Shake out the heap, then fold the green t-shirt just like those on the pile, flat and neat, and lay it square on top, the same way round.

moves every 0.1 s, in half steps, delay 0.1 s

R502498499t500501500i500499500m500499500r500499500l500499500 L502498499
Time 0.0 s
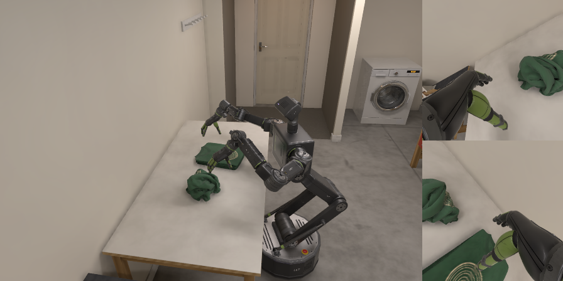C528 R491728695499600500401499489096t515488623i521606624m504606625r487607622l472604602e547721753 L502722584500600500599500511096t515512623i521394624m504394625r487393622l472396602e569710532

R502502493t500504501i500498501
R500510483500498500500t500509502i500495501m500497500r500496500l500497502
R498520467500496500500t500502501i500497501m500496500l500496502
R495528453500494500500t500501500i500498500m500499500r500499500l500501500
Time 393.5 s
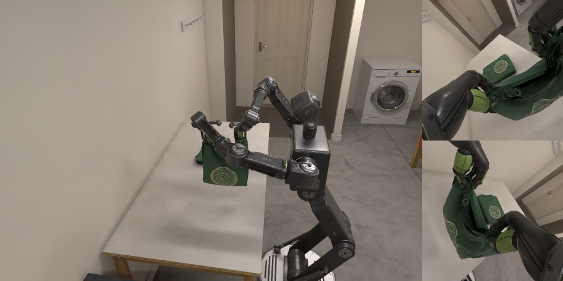C528 R531695604500600498462502593001t517544622i522560626m504560625r487554622l473556609e577628642 L490694614501600503473503404002t517457622i523439626m504440626r488445622l473445609e523669529

B508437493
B508436492
B509435492
B509436492
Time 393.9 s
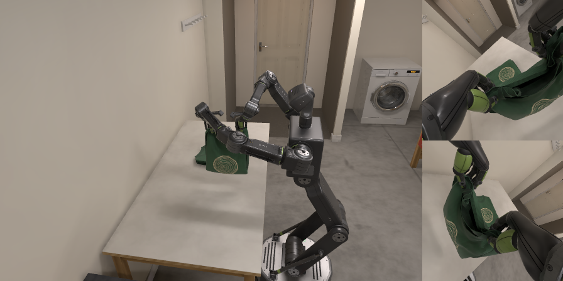C528 R536695634500600498464502593001t517544622i522560626m504560625r487554622l473556609e581628671 L495694645501600503471503404002t517457622i523439626m504440626r488445622l473445609e525669559

B509436492
B509436493
B508437493
B508440493
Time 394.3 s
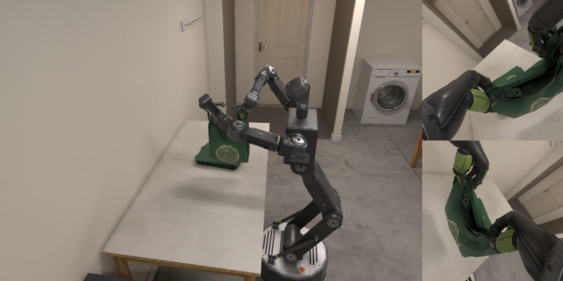C528 R540695664500600498466502594001t517544622i522560626m504560625r487554622l473556609e587628700 L499694676501600503469503405002t517457622i523439626m504440626r488445622l473445609e528669590

B508443493
B508446493
B507448493
B506452494
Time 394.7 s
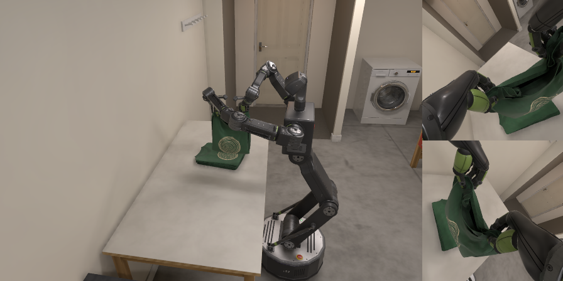C528 R545695692500600498468502595001t517544622i522560626m504560625r487554622l473556609e593628726 L505694704501600503467503406002t517457622i523439626m504440626r488445622l473445609e531669617

B506456495
B506460496
B505465496
B504471496
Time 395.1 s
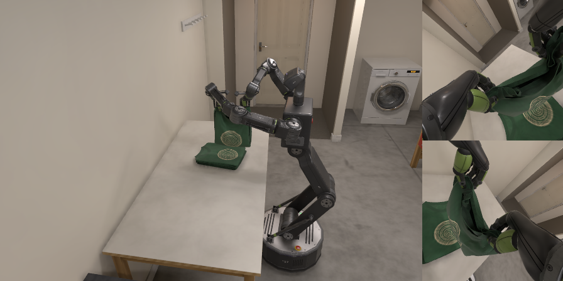C528 R549695712500600498470502595001t517544622i522560626m504560625r487554622l473556609e597628747 L509694725501600503465503406002t517457622i523439626m504440626r488445622l473445609e534669639

B503476497
B502481498
B502486499
B501492499
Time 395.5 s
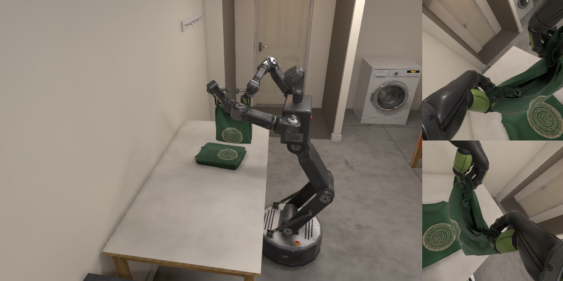C528 R551695722500600498471502596001t517544622i522560626m504560625r487554622l473556609e600628758 L511694736501600503464503407002t517457622i523439626m504440626r488445622l473445609e536669650

hold
hold
hold
hold
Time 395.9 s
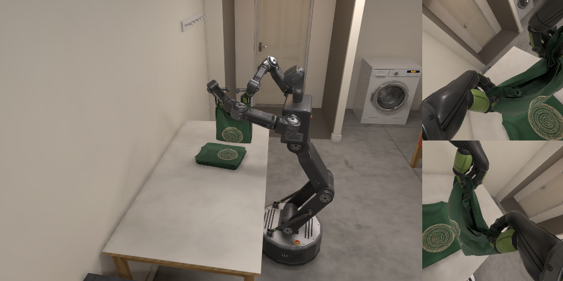C528 R552695723500600498471502596001t517544622i522560626m504560625r487554622l473556609e601628760 L511694737501600503464503407002t517457622i523439626m504440626r488445622l473445609e536669653

hold
hold
hold
hold
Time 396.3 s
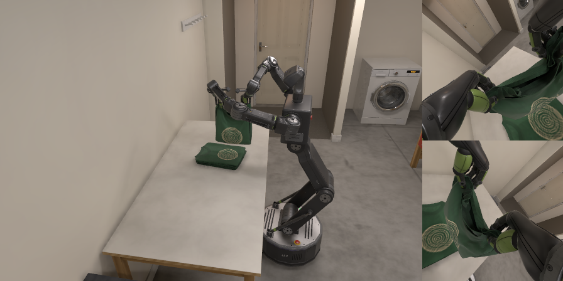C528 R552695723500600498471502596001t517544622i522560626m504560625r487554622l473556609e601628760 L511694737501600503464503407002t517457622i523439626m504440626r488445622l473445609e536669653

hold
hold
hold
hold
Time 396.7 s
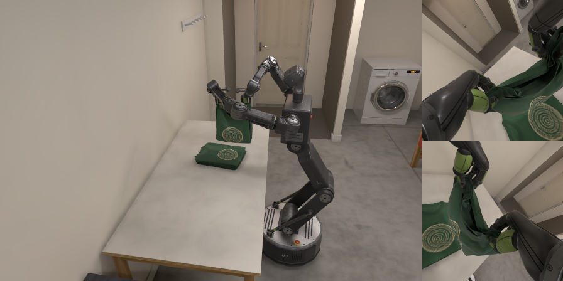C528 R552695723500600498471502596001t517544622i522560626m504560625r487554622l473556609e601628760 L511694737501600503464503407002t517457622i523439626m504440626r488445622l473445609e536669653

hold
hold
hold
hold
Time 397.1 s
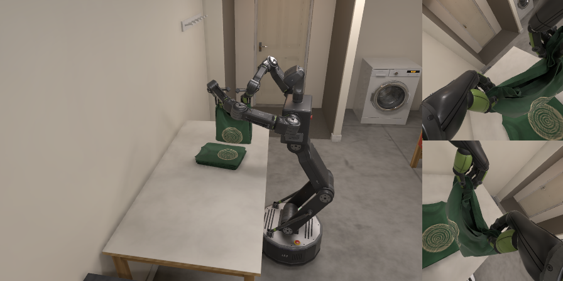C528 R552695723500600498471502596001t517544622i522560626m504560625r487554622l473556609e601628760 L511694737501600503464503407002t517457622i523439626m504440626r488445622l473445609e536669653

hold
hold
hold
hold
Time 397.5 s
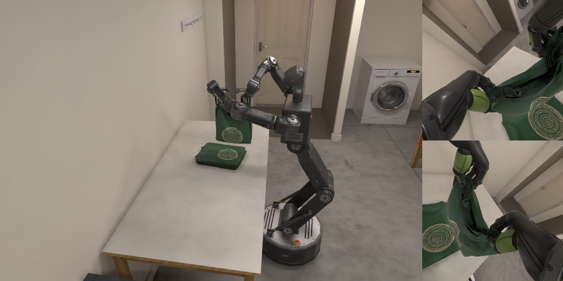C528 R552695723500600498471502596001t517544622i522560626m504560625r487554622l473556609e601628760 L511694737501600503464503407002t517457622i523439626m504440626r488445622l473445609e536669653

hold
hold
R504498499500498500500 L504498494500498500500
R506498500500494500500 L504498488500494500500
R511498500500490500500 L504498481500490500500
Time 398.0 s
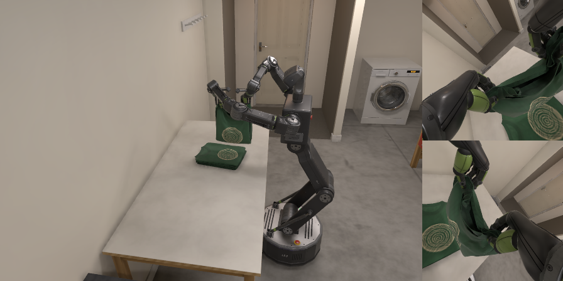C528 R552695723500600498470502595001t517544622i522560626m504560625r487554622l473556609e601628760 L512694736501600503465503406002t517457622i523439626m504440626r488445622l473445609e536669652

R513498499503486501500 L507498478498486501500
R513498501503482501500 L510498475498484501500
R515498501503482501500 L508498471500482500500
R513496501503482501500 L508500471500480500500
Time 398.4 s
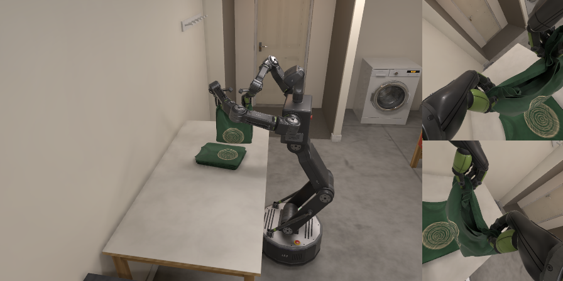C528 R554695724500600500459500591001t517544622i522560626m504560625r487554622l473556609e603628763 L512694732501600502476502403002t517457622i523439626m504440626r488445622l473445609e534669644

R513498501502480499500 L510500470498480501500
R512498504502480499500 L510498470498480501500
R512498504500480500500 L510498470498482501500
R511498502500480500500 L512498470500482500500
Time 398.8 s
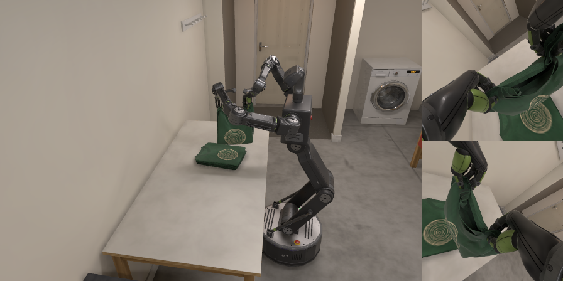C528 R556695724499600501446499584001t517544622i522560626m504560625r487554622l473556609e605629767 L514694725500600501491501400002t517457622i523439626m504440626r488445622l473445609e532668634

R510500503500482500500 L512498470500480500500e503484458
R510500503500482500500 L514498469500480500500e505484457
R510500503500480500500 L514498469498480501500
R510500503500480500500 L514500469498480501500
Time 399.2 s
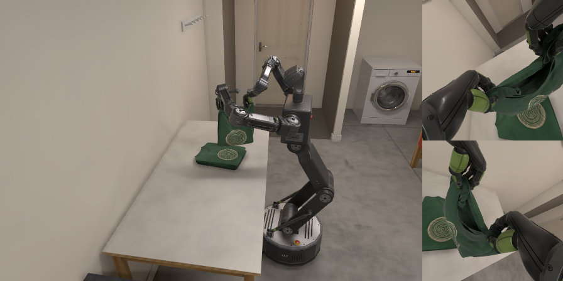C528 R558695725499600501434499575001t518544622i522560626m504560625r487554622l473556609e608630771 L516695719500600501506501400002t516457622i523439626m504440626r488445622l473445609e533665624

R508500503500480500500 L514498471500480500500
R506500504499482498500e514508520 L516500470500482500500m500511495
R505500502499482498500 L516500470500482500500
R505498502500480500500 L519500471500480500500
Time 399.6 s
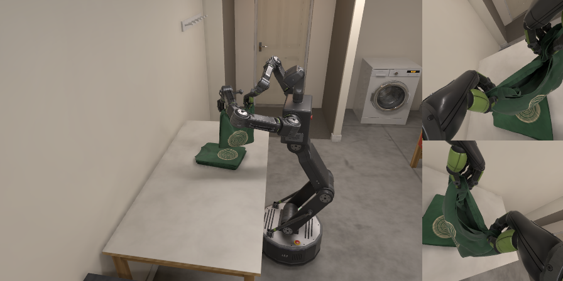C528 R559696726500600501424499565001t518544622i522560626m504560625r487554622l473556609e611632776 L519695712500600501520501402002t516457622i523439626m504440626r488445622l473445609e534663615

R505500502500480500500 L519500471500480500500
R505500502500480500500 L519500471498480501500
R503500503500480500500 L519500471498480501500
R503502501500480500500 L520500473500480500500
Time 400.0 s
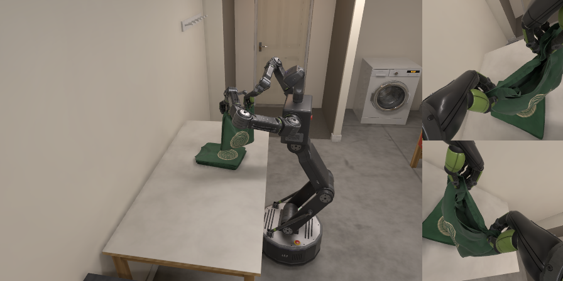C528 R560696726499600500415499552001t518544622i522560626m504560625r487554622l473556609e613635781 L523696706500600501535501406002t516457622i523439626m503440626r488445622l473445609e536661608

R503502501500482500500 L520500473500480500500
R502500499500482500500 L522500472498482501500r500502499
R502500499500480500500 L522500474498482501500e514484480
R502502499499480498500 L522500474500480500500
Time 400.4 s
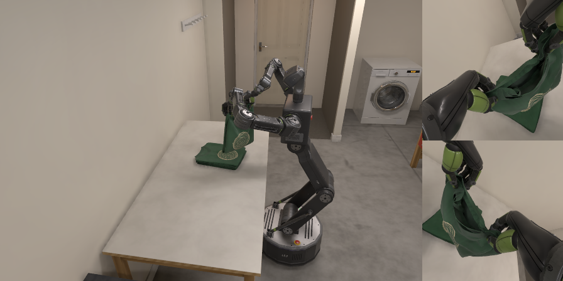C528 R560697727499600501408499539001t518544622i522561626m504560625r487554622l473556609e615638785 L527696700499600500548501412002t515457622i523439626m503440626r487445622l473445609e539659603

R502502499499480498500 L522500474500480500500t504471484
R499502498498480501500 L523500476499482498500
R497502499500482500500 L523502476499480498500
R497502499500482500500e506510510 L525502475498480501500
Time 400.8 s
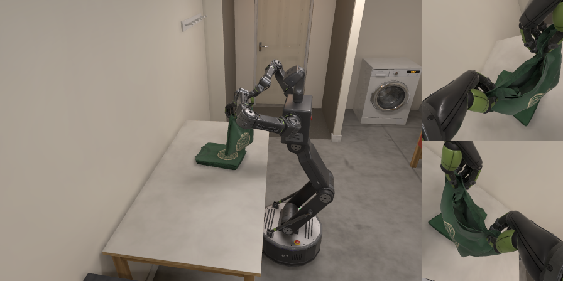C528 R559697727500600500403500525001t519544622i522561626m504560625r487554622l473556609e616642789 L531697695500600501561501420002t515457622i523439626m503440626r487445622l473445609e542657598

R499502496500480500500 L525502475498480501500
R499502496500480500500 L526502477500480500500
R499502496500480500500 L526502477500482500500
R496502495500482500500 L524502478500482500500
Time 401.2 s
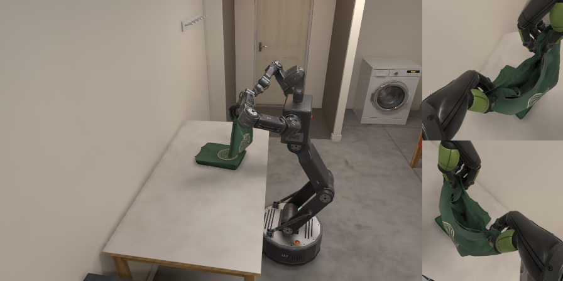C528 R558698726500600500401500510001t519544622i521561626m504559625r487554622l473556609e617645792 L536698690500600501572501431002t515457622i523439626m503440626r487445622l473445609e544654596

R495502493500482500500 L524502480500480500500
R497502493500482500500 L523502482497482499500
R498500494500484500500 L522500485497486499500
R499500496500488500500 L517500489500488500500e508486499
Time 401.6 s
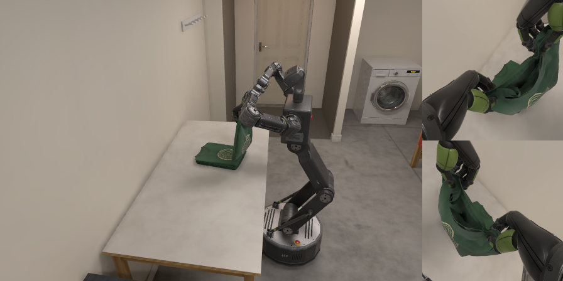C528 R557699725500600500400500497001t519544622i521561626m504559625r487554622l473556609e617648794 L541699685500600500581500441002t515457622i523439626m503440626r487445622l473445609e545652594

R501500497500492500500 L512500491500492500500
L509498495
R502498499
hold
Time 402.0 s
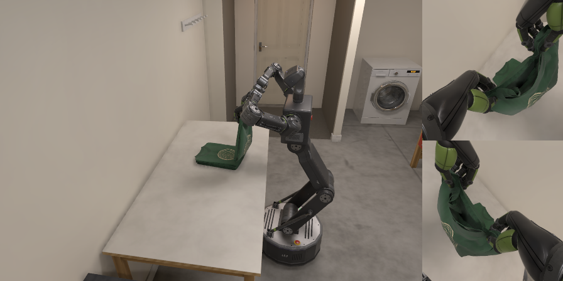C528 R557700724500600500400500492001t519544622i521561626m504559625r487554622l473556609e617649794 L543699684500600500584500445002t514457622i523439626m503440626r487445622l473445609e547650594

hold
hold
hold
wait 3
R506504500 L506504500
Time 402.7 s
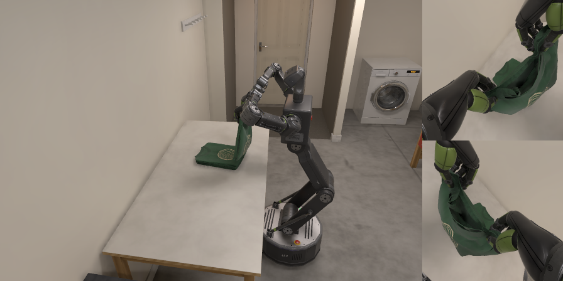C528 R557700725500600500400500492001t519544622i521561626m504559625r487554622l473556609e617649794 L543699684500600500583500445002t514457622i523439626m503440626r487445622l473445609e547650594

R512512498 L511512500
R515522499 L513522501
R511526500497500499500 L511526502
R501528502 L503528501
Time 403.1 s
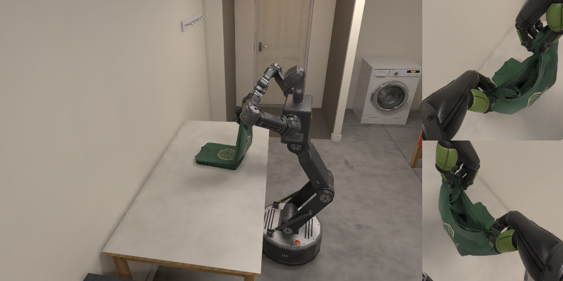C528 R558703724500600500400500492001t519544622i521561626m504559625r487554622l473556609e617650795 L544702684500600500583500445002t514457622i523439626m503440626r487445622l473445609e546651595

R491528505e492510501 L491528504
R478524509e489508500 L477524507
R468518510 L466518511
R462512513 L462512513
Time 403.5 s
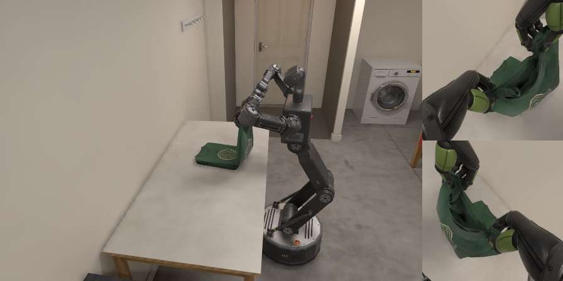C528 R556709726501600499400500492001t519544622i521561626m504559625r487554622l473556609e615653796 L542708685500600500583500445002t514457622i523439626m503440626r487445622l473445609e544654597

R462510513500502500500 L462508513
R464506512 L464506512
R464506512 L464508512
R464508512501502502500 L464510512e494506511
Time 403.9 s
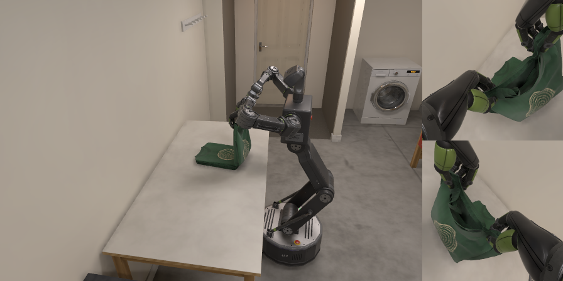C528 R547712729501600499400501493001t519544622i521561626m504559625r487554622l473556609e612656796 L533711688501600500583499445002t514457622i523439626m503440626r487445622l473445609e541657598

R466512511 L466512511
R468514512 L468514510
R468518512 L468516510
R468520510 L468520512
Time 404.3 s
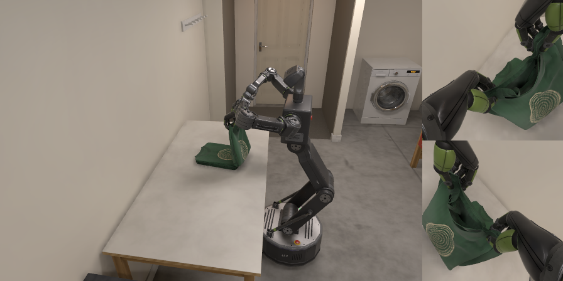C528 R539715731500600499400500494001t519544622i521561626m504559625r487554622l473556609e608658795 L525714691500600500583500445002t514457622i523439626m503440626r487445622l473445609e540659600

R469522510500502500500 L469522510
R469522510e482508492 L471522509
R469524510 L469524510
R471524509 L469526510
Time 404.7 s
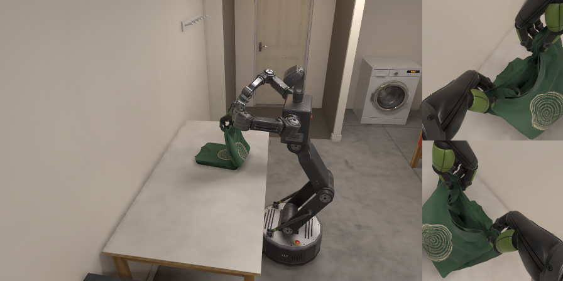C528 R532720734501600499400501494001t519544622i521561626m504559625r487554622l473556609e605661794 L518719694500600500583500445002t514457622i523439626m503440626r487445622l473445609e537663603

R472524511 L472524511
R470524512 L472524511
R469526510 L472524511e492510518
R471524509500502500500 L471526509
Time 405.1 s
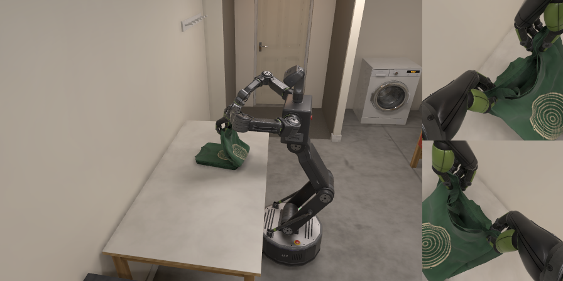C528 R525726736501600499400501494001t519544622i521561626m504559625r487554622l473556609e601664793 L511725696500600500583500445002t514457622i523439626m503440626r487445622l473445609e535667606

R473524508 L471524509
R474524510 L473524508
R474526510 L473526508
R471526509 L471526509
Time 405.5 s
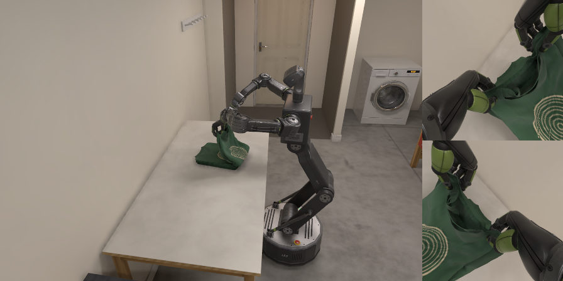C528 R518732739501600499400501495001t519544622i521561626m504559625r487554622l473556609e597668791 L504731699500600500583500445002t514457622i523439626m503440626r487445622l473445609e534669609

R471528509501502502500 L471528509
R473526508 L473528508
R476526509 L475526507500502500500
R474526510 L476526509
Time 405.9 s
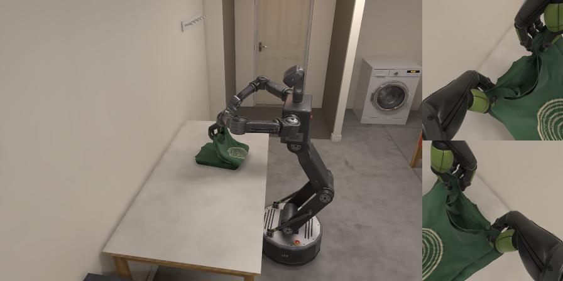C528 R511738741501600500400501496001t519544622i521561626m504559625r487554622l473556609e593672789 L497738701500600500583500445002t514457622i523439626m503440626r487445622l473445609e532674612

R473528508 L474528510
R475528507 L473528508e494516524
R475528507500502500500 L473526508e495514526
R473528508 L476526509501500502500
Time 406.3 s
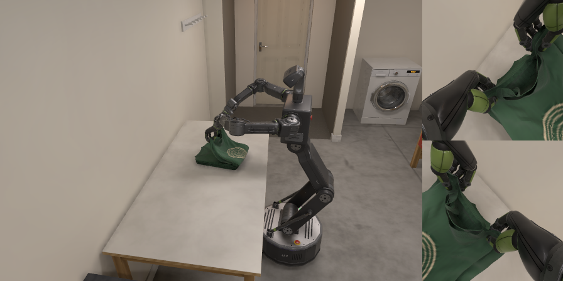C528 R505745743500600500400500496001t519544622i521561626m504559625r487554622l473556609e590676787 L491745703501600500583499444002t514457622i523439626m503440626r487445622l473445609e531678616

R474528510 L476530509
R475526507 L475528507
R475528507e482516481 L475528507
R475528507498502501500 L475528507
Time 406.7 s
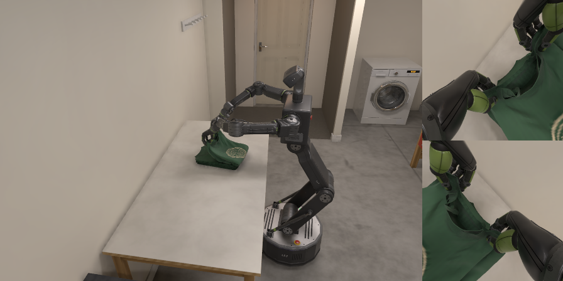C528 R499752745501600500400501497001t519544622i521561626m504559625r487554622l473556609e586681784 L485752705500600500583500444002t514457622i523439626m503440626r487445622l473445609e530682621

R476528509 L475528507
R475530507 L476528509
R476528509 L476528509
R477528507 L475530507
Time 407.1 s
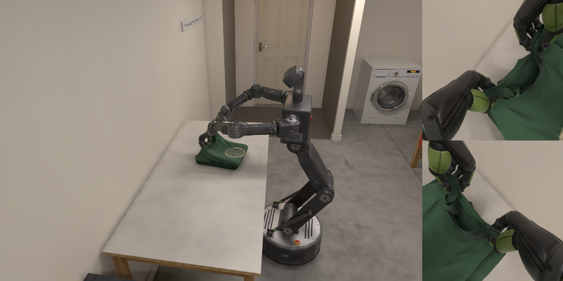C528 R493759748501600499400501498001t519544622i521561626m504559625r487554622l473556609e582685780 L479758707500600500583500444002t514457622i523439626m503440626r487445622l473445609e529687626

R477528507501502502500 L475528507
R477530507 L478528509500502500500
R478530509500502500500 L478528509
R481526507500502500500 L479526506501502502500
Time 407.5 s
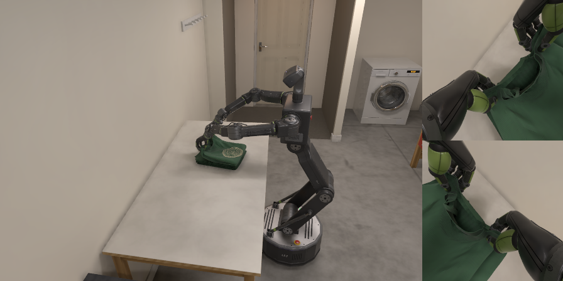C528 R487766750500600499400500499001t519544622i521561626m504559625r487554622l473556609e579691775 L473765709501600500582499443002t514457622i523439626m503440626r487445622l473445609e530693632

R482522505 L482524505
R488516502501502502500 L486516503
R494510500 L493508503
R499504503 L498502501
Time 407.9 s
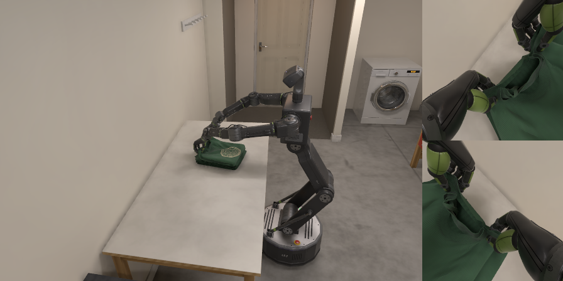C528 R482771751500600499400500500001t519544622i521561626m504559625r487554622l473556609e576697770 L468771711500600500582500443002t515457622i523439626m503440626r487445622l473445609e531699637

hold
L504498499
hold
hold
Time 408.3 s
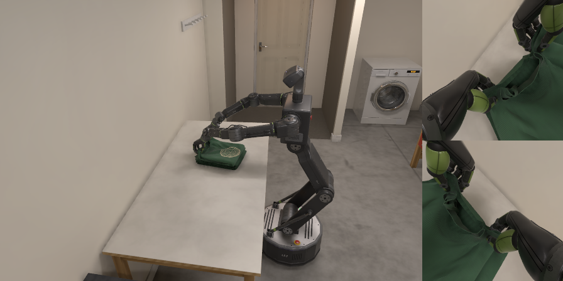C528 R482772751500600499400500500001t519544622i521561626m504559625r487554622l473556609e576698770 L468772711500600500582500443002t515457622i523439626m503440626r487445622l473445609e531699638

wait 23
R504496499 L502496499
hold
Re497508497 L504496499e500502504
R504496499e497512499 Le498504501
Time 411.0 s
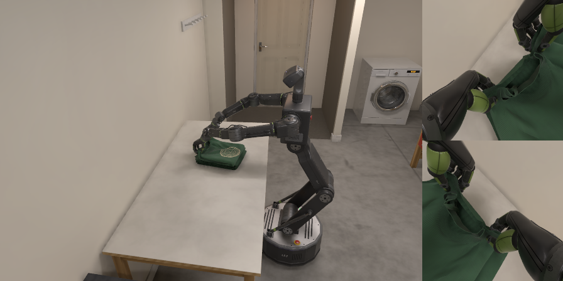C528 R482772751500600499400500500001t519544622i521561626m504559625r487554622l473556609e576698770 L467772711500600500582500443002t515457622i523439626m503440626r487445622l473445609e531699638

R504496499e498514501 L504496499e498510501
Re498514501 Le498514501
Re499516503 Le497518499
Re501518502 Le497520497
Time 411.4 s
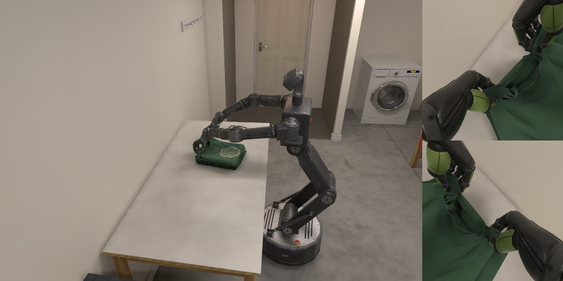C528 R482772751500600499400500500001t519544622i521561626m504559625r487554622l473556609e576699771 L468772711500600500582500443002t515457622i523439626m503440626r487445622l473445609e530700637

Re501520504 Le497522499
Re501522502 L502494499e497518499
Re501524502 Le499522498
R504496499e501524502 Le499524498
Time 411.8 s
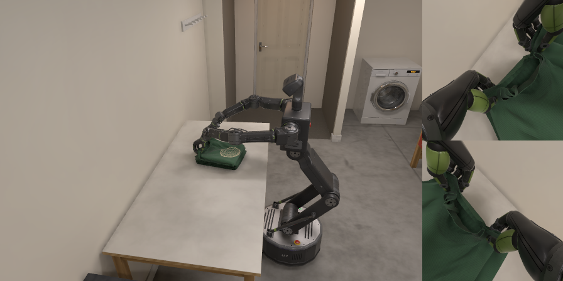C528 R482772751500600499400500501001t519544622i521561626m504559625r487554622l473556609e577703772 L468771711500600500582500443002t515457622i523439626m503440626r487445622l473445609e530704635

Re501524502 Le500524500
Re500524500 Le500524500
Re499524498 Le500524500
Re499524498 Le501524502
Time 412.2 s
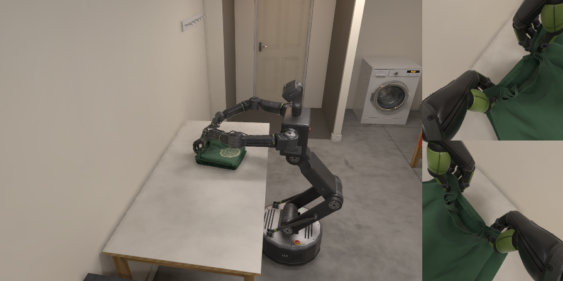C528 R482772751500600499400500501001t519544622i521561626m504559625r487554622l473556609e578707774 L468771711500600500582500443002t515457622i523439626m503440626r487445622l473445609e530709634

Re499524498 Le501524502
Re499522498 L502498499e501522502
R502498499e499520496 Le501518504
Re499518496
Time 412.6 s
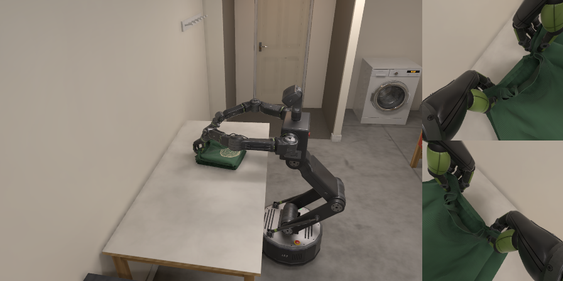C528 R482772751500600499400500500001t519544622i521561626m504559625r487554622l473556609e578712774 L468771711500600500582500443002t515457622i523439626m503440626r487445622l473445609e530713633

Re499516496 Le501516504
R502496499 L502496499
Re497512497 Le500514504
hold
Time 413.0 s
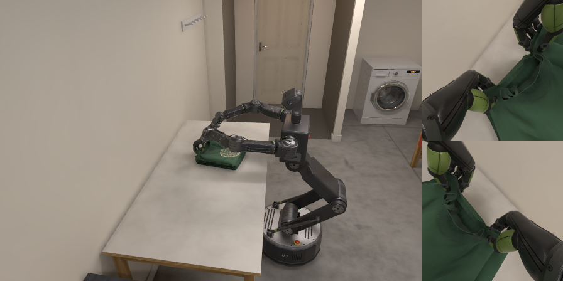C528 R482772751500600499400500501001t519544622i521561626m504559625r487554622l473556609e578714774 L468771711500600500582500443002t515457622i523439626m503440626r487445622l473445609e530715633

hold
hold
hold
hold
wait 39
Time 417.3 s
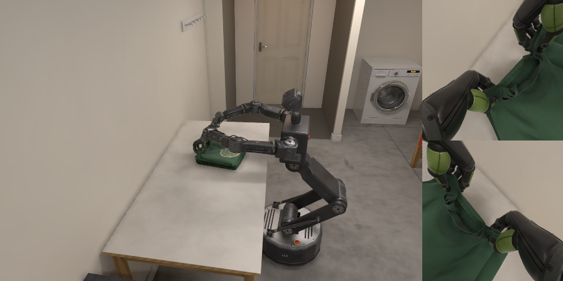C528 R482772751500600499400500501001t519544622i521561626m504559625r487554622l473556609e579715774 L468772711500600500582500443002t515457622i523439626m503440626r487445622l473445609e530716633

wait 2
R502500499 L501500497
R501504497 L501502497
R500506496 L500506496
R498508494500502500500 L498508494500498500500
R498510494502504499500 L497512493
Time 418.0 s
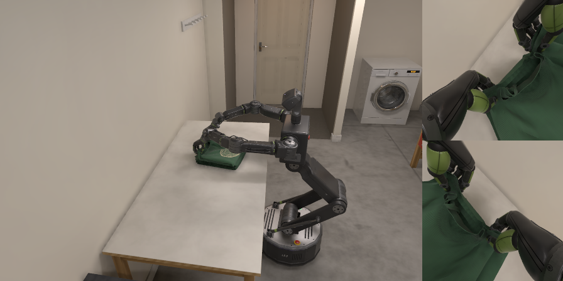C528 R481773751500600499400500501001t519544622i521561626m504559625r487554622l473556609e578715774 L467773711500600500582500443002t515457622i523439626m503440626r487445622l473445609e530717633

R498514494 L496512491501498502500
R498512494500502500500 L496510491
R498510494500502500500 L497510493500498500500
R500508496 L498508494
